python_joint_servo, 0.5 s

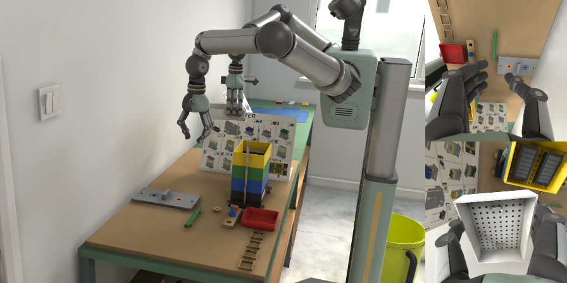R joints 127 9 -112 101 -67 32 75, 481 4 353, 0 1 -100, -28 96 1, 114, tips 0 -65 147, 23 67 148, 0 67 147, -23 67 147. L joints 132 52 -131 100 -80 23 -49, 521 376 331, 1 0 -100, 100 1 1, 30, tips 0 25 145, 23 -23 147, 0 -23 147, -23 -23 146. Torso joints 773. Base. Camera 77 1702 739, 26 -92 -29, -96 -29 4
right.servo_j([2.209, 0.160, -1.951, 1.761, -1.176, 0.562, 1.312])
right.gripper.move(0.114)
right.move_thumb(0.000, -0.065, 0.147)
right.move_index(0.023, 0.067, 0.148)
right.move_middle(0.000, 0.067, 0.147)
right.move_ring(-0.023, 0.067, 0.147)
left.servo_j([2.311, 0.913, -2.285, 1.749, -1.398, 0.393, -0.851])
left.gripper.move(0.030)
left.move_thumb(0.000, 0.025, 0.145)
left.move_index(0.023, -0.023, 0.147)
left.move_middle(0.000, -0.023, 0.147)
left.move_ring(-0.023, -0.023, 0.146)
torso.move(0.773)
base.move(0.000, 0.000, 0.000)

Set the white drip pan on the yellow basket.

right.servo_j([2.249, 0.121, -1.929, 1.861, -1.111, 0.567, 1.103])
right.gripper.move(0.099)
right.move_thumb(0.000, -0.022, 0.147)
right.move_index(0.023, 0.041, 0.152)
right.move_middle(0.000, 0.042, 0.151)
right.move_ring(-0.023, 0.042, 0.151)
left.servo_j([2.310, 0.913, -2.285, 1.749, -1.397, 0.392, -0.850])
left.move_thumb(0.000, 0.024, 0.144)
left.move_ring(-0.023, -0.023, 0.147)
